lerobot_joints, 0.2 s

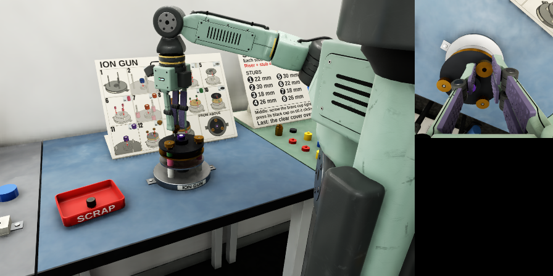R joints 35 102 -76 97 104 -102 -153, 711 127 137, 0 0 -100, 61 -79 0, 22. Torso joints 597. Base. Camera -15 299 418, 86 -31 -40, -34 -94 1
{"j1.pos": 35.3, "j2.pos": 102.1, "j3.pos": -75.9, "j4.pos": 97.2, "j5.pos": 104.1, "j6.pos": -102.3, "j7.pos": -152.9, "grip.pos": 19, "t1.pos": 596.9, "forward.pos": 0.0, "left.pos": 0.0, "turn_left.pos": 0.0}

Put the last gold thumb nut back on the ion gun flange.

{"j1.pos": 35.4, "j2.pos": 101.6, "j3.pos": -76.3, "j4.pos": 97.6, "j5.pos": 103.6, "j6.pos": -102.0, "j7.pos": -152.8, "grip.pos": 15, "t1.pos": 596.9, "forward.pos": -0.1, "left.pos": -0.1, "turn_left.pos": 0.0}
